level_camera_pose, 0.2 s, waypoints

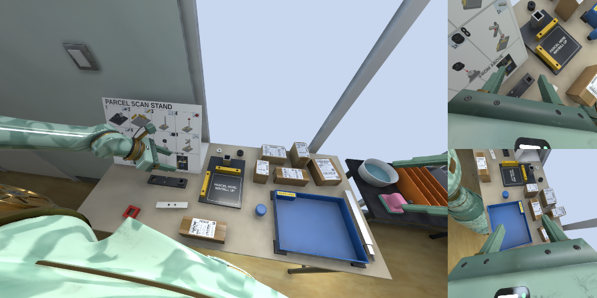R 369 276 140, -53 76 38, 20 -32 93, 77. L -201 455 331, 53 80 28, 42 4 -91, 68. Base. Head 22 49. Camera 593, 0 76 65, 100 0 0
R592569285447576538520468593077 L450614333553580528542504409068 B500500500 E500500

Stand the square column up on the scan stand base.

R595575286452580535505462592073 L444614332552579532548504412068 E499499
